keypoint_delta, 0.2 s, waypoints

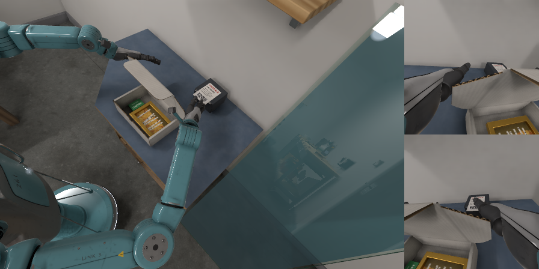R 10 619 413, -54 64 55, 78 13 61, 29, tips 55 104 74, 26 144 97, 5 153 102. L -152 619 578, 54 64 -54, -62 -13 -78, 29, tips 56 -104 74, 27 -144 97, 4 -153 102. Base. Camera 735, 14 88 45, 99 -16 0

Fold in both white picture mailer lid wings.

R457510494543501547549499517t500500500i500500500m500500500 L494505458547501541517499547t500501500i500501500m500501501 B500500500
